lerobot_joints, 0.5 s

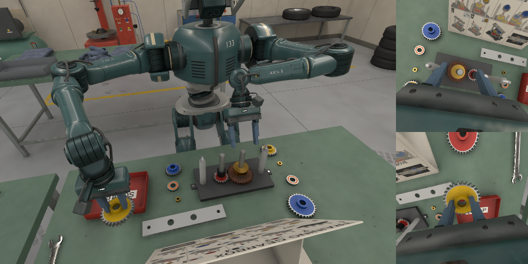R joints 101 54 -109 77 -81 82 20, 528 -383 959, -1 0 -100, 1 -100 0, 34. L joints 97 22 -98 125 62 -88 -75, 407 28 987, 51 -2 -86, -1 -100 1, 69. Torso joints 401. Base. Camera 873 -216 1443, -77 14 -62, 21 98 -3
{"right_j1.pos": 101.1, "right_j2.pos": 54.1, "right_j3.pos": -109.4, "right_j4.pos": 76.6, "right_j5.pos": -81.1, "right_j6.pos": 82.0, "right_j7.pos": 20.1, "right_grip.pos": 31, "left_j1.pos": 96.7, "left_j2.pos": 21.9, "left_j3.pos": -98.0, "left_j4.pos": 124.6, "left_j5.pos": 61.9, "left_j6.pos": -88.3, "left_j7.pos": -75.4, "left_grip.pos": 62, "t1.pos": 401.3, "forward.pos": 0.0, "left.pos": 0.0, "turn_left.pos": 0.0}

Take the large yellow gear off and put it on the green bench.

{"right_j1.pos": 88.5, "right_j2.pos": 51.6, "right_j3.pos": -110.0, "right_j4.pos": 67.3, "right_j5.pos": -82.6, "right_j6.pos": 70.4, "right_j7.pos": 14.1, "right_grip.pos": 0, "left_j1.pos": 96.7, "left_j2.pos": 21.9, "left_j3.pos": -98.0, "left_j4.pos": 124.8, "left_j5.pos": 61.9, "left_j6.pos": -88.4, "left_j7.pos": -75.3, "left_grip.pos": 62, "t1.pos": 401.5, "forward.pos": -0.1, "left.pos": -0.2, "turn_left.pos": 0.0}
